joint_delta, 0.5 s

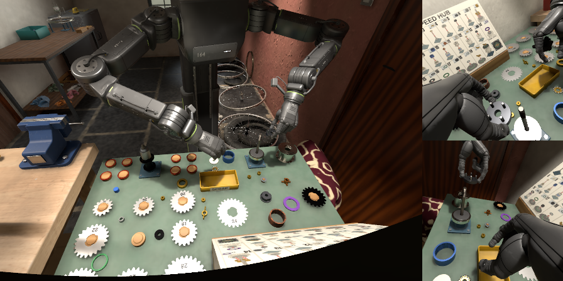R joints 61 56 -83 103 98 -39 -6, 470 -131 931, -26 29 -92, 70 71 3, 13, tips 13 21 105, 12 57 105, 5 36 62, -8 34 56, -18 33 50. L joints 80 49 -100 111 65 -37 49, 490 74 970, -17 -29 -94, -88 48 0, 24, tips 13 -13 105, 13 -61 105, 5 -37 56, -8 -35 50, -18 -34 46. Torso joints 790. Base. Camera 910 -321 1404, -70 27 -66, 36 93 0

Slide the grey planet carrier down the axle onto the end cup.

R499499500499500501499501t500500500i500500500m500500500r500500500l500500500 L488472507543417471602485t501495500i500505499m500500500r500501501l500500500 T501 B500500500
